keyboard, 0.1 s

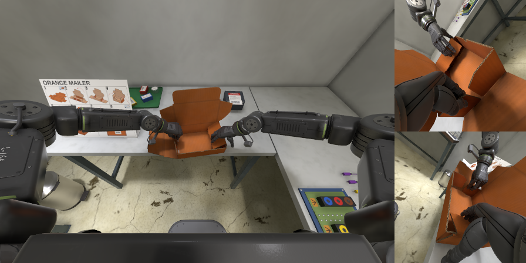R 122 541 355, 1 100 1, -96 0 29, 81, tips 13 -10 103, 17 90 104, 2 90 106, -10 91 102, -23 88 86. L -107 550 398, -3 97 23, -99 1 -15, 0, tips 13 -32 104, 20 -41 105, 5 -42 104, -8 -36 47, -18 -35 43. Base. Head 0 52. Camera 1450, 0 78 62, 100 0 0

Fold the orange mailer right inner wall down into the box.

R> a3 s5 e4 j1
